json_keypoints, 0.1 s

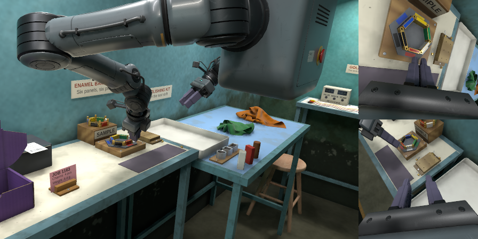R 401 -250 159, 36 64 -68, 87 -50 0, 34. L 441 -5 65, 41 -44 -80, 8 -86 51, 7. Base. Camera -237 770 436, 52 -81 -28, -82 -56 9
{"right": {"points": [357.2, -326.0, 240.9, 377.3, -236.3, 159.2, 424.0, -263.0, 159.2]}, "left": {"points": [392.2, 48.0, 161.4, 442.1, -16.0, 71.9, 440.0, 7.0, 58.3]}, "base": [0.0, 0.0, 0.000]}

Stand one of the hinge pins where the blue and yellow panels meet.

{"right": {"points": [357.1, -326.0, 241.0, 377.2, -236.4, 159.2, 424.0, -263.1, 159.2]}, "left": {"points": [424.4, 63.2, 169.7, 463.2, -5.2, 78.4, 457.2, 10.0, 66.8]}, "base": [-0.1, 0.2, 0.000]}
